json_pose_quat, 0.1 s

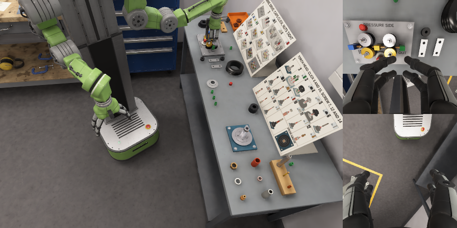R 430 -160 974, 0 0 -100, 0 100 0, 126, tips 18 -74 147, 18 74 147, -18 74 147, -18 -74 147. L 158 615 908, -1 -2 -100, 89 -45 0, 16, tips 19 16 146, 18 -16 145, -18 -15 145, -18 15 145. Base. Camera 950 -231 1761, -45 32 -83, 56 83 2
{"right": {"position": [0.430, -0.160, 0.974], "rotation": [0.001, 0.001, -1.000, -0.001], "gripper": 0.126, "thumb": [0.018, -0.074, 0.147], "index": [0.018, 0.074, 0.147], "middle": [-0.018, 0.074, 0.147], "ring": [-0.018, -0.074, 0.147]}, "left": {"position": [0.158, 0.615, 0.908], "rotation": [0.005, 0.852, 0.523, -0.010], "gripper": 0.016, "thumb": [0.019, 0.016, 0.146], "index": [0.018, -0.016, 0.145], "middle": [-0.018, -0.015, 0.145], "ring": [-0.018, 0.015, 0.145]}, "base": [0.000, 0.000, 0.000]}

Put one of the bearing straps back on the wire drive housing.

{"right": {"rotation": [0.002, 0.001, -1.000, -0.002]}, "left": {"position": [0.206, 0.604, 0.893], "rotation": [0.002, 0.853, 0.523, -0.006], "gripper": 0.018, "thumb": [0.019, 0.018, 0.147], "index": [0.018, -0.018, 0.147], "middle": [-0.018, -0.018, 0.146], "ring": [-0.018, 0.018, 0.147]}}
